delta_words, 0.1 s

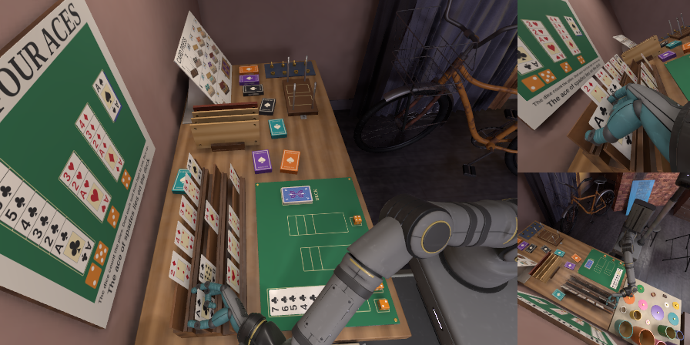R -157 597 145, -98 21 -4, -4 0 100, 33, tips 12 8 105, 13 70 105, 5 37 61. Base. Camera 1524, -3 77 64, 100 4 0

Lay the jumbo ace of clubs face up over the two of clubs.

R left 3 down 1 tipaway 0 close 2t501500500i500498500m500500501 B500500500
